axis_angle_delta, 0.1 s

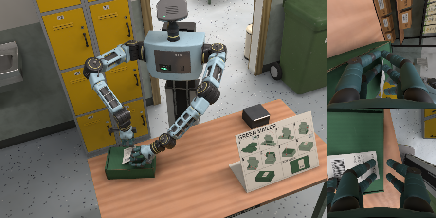R 468 -189 925, -15 -3 -99, -97 -19 15, 22, tips 19 -19 131, 19 19 131, -19 18 131, -19 -19 131. L 586 -139 920, 25 -82 -52, -3 -54 84, 0, tips 19 5 130, 19 -8 130, -19 -5 131, -19 8 130. Base. Camera 1618 351 2223, -73 -21 -65, -21 97 -8

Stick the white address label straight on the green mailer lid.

right position: 0.0 0.0 0.0; rotation: 0.21 -0.92 -0.34 0.1; gripper: 2.2; thumb: 0.0 0.0 0.0; index: 0.0 0.0 0.0; middle: 0.0 0.1 0.0; ring: 0.0 0.0 -0.1
left position: 0.0 0.0 0.0; thumb: 0.0 -0.3 -0.1; index: 0.0 0.3 -0.1; middle: 0.0 0.5 -0.2; ring: 0.0 -0.5 -0.1
base: 0.0 0.0 0.0
